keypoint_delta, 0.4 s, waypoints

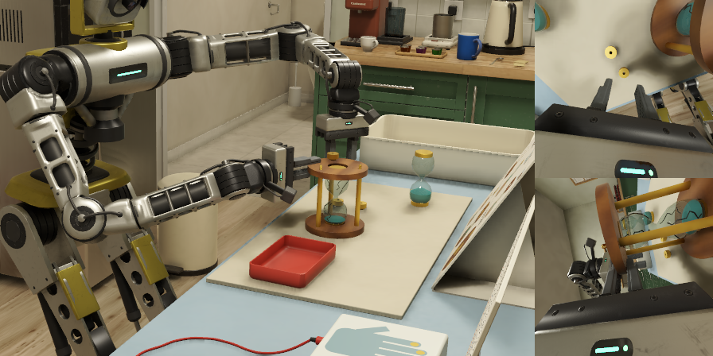R 111 512 1775, 79 0 62, 0 100 0, 12. L 179 552 1903, 0 100 0, -88 0 -47, 40. Base. Camera 1451, 1 29 96, 100 -3 0

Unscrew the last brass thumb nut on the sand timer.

R500500500500512500500488500 L500444498496499550503500451 B500500500
